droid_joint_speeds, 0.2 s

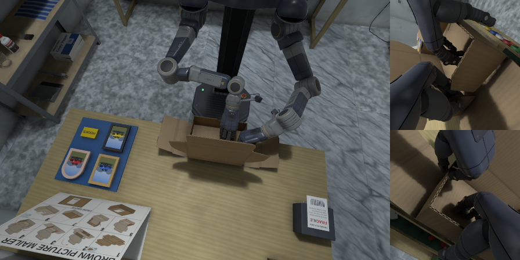R joints 7 78 -86 87 40 -84 79, 524 55 816, 3 1 -100, 100 3 3, 75, tips 15 4 126, 20 91 126, 4 97 125, -13 91 122, -27 93 108. L joints 34 63 -57 74 79 -72 -77, 613 122 843, 48 -2 -88, 5 100 0, 0, tips 15 -37 124, 21 -50 126, 4 -51 124, -13 -49 122, -28 -49 109. Torso joints 441. Base. Camera 898 -29 1668, -38 -9 -92, -19 98 -2

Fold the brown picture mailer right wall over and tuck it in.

[0.00, 0.00, 0.00, 0.00, 0.00, 0.00, 0.00, 0.22, 0.000, 0.000, 0.000, 0.000, 0.000, 0.000, 0.000, 0.000, 0.000, 0.000, 0.000, 0.000, 0.000, -0.007, 0.002, 0.00, 0.00, 0.00, -0.01, 0.00, 0.00, 0.00, 1.00, 0.000, 0.000, 0.000, 0.000, 0.000, 0.000, 0.000, 0.000, 0.000, 0.000, 0.000, 0.000, -0.008, -0.004, 0.002, 0.000, 0.000, 0.000, 0.00]
